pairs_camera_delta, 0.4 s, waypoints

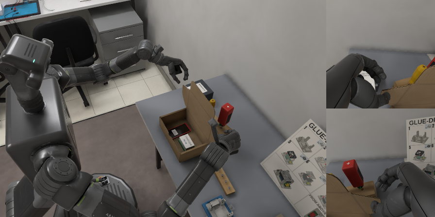R 231 105 971, -15 -7 99, 98 -16 14, 26, tips 15 26 124, 24 67 125, 6 67 125, -10 40 66, -22 39 60. L 89 -141 1181, 41 90 17, -81 44 -38, 26, tips 15 -26 124, 24 -67 125, 6 -68 126, -10 -40 66, -22 -39 60. Base. Camera 1033, 1 -65 -76

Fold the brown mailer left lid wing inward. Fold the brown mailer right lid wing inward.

R: position x=-4 y=-1 z=+28 grip=-6 thumb thumb_x=+0 thumb_y=+5 thumb_z=+0 index index_x=+0 index_y=-3 index_z=+0 middle middle_x=+0 middle_y=-4 middle_z=+0 ring ring_x=+0 ring_y=+0 ring_z=+1 little little_x=+0 little_y=+0 little_z=+1 | L: position x=+11 y=+25 z=+5 grip=-7 thumb thumb_x=+0 thumb_y=-5 thumb_z=+0 index index_x=+0 index_y=+3 index_z=+0 middle middle_x=+0 middle_y=+5 middle_z=+0 ring ring_x=+0 ring_y=+0 ring_z=-1 little little_x=+0 little_y=+0 little_z=+0 | base forward=+0 left=+0 turn_left=+0.1
